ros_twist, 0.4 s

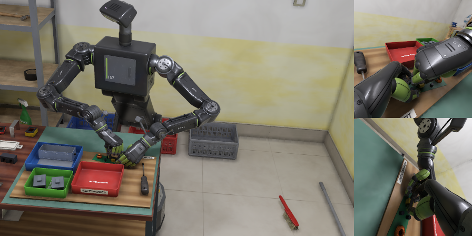R 479 106 32, 20 3 -98, 5 100 4, 11, tips 16 29 124, 16 65 125, 7 45 63, -10 43 56, -22 42 51. L 481 129 23, -2 -71 -71, -100 5 -1, 13, tips 16 -26 125, 16 -65 125, 6 -43 74, -10 -40 66, -21 -39 59. Base. Camera 1926 640 1165, -85 -15 -51, -22 97 7

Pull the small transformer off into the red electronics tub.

right_twist: {linear: {x: 0.003, y: -0.001, z: 0.020}, angular: {x: 0.00, y: 0.00, z: 0.00}}
right_gripper: {position: 0.000}
right_thumb: {thumb_x: 0.000, thumb_y: 0.000, thumb_z: 0.000}
right_index: {index_x: 0.000, index_y: 0.000, index_z: 0.000}
right_middle: {middle_x: 0.000, middle_y: 0.000, middle_z: 0.000}
right_ring: {ring_x: 0.000, ring_y: 0.000, ring_z: 0.000}
right_little: {little_x: 0.000, little_y: 0.000, little_z: 0.000}
left_twist: {linear: {x: 0.001, y: 0.000, z: -0.001}, angular: {x: 0.00, y: 0.00, z: 0.00}}
left_gripper: {position: 0.014}
left_thumb: {thumb_x: 0.000, thumb_y: 0.000, thumb_z: 0.000}
left_index: {index_x: -0.002, index_y: -0.004, index_z: 0.001}
left_middle: {middle_x: 0.000, middle_y: 0.000, middle_z: 0.000}
left_ring: {ring_x: 0.000, ring_y: 0.000, ring_z: 0.000}
left_little: {little_x: 0.000, little_y: 0.000, little_z: 0.000}
cmd_vel: {linear: {x: 0.000, y: 0.000}, angular: {z: 0.000}}
